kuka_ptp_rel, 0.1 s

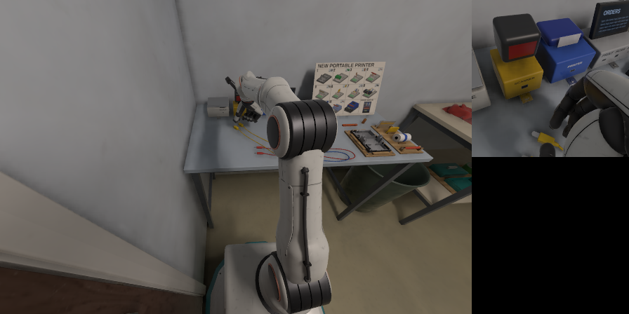R joints -7 26 81 -30 53 58, 785 86 39, 11 37 -92, 66 -72 -21, 12, tips 24 43 154, 25 91 156, 9 62 105, -14 57 94, -31 55 85. Torso joints 346. Base. Camera 22 153 562, 68 -4 -73, -5 -100 0

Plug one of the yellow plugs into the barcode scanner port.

PTP_REL {A1 -0.06, A2 0.30, A3 0.29, A4 -0.05, A5 -0.65, A6 0.54}
GRIP(11.9)
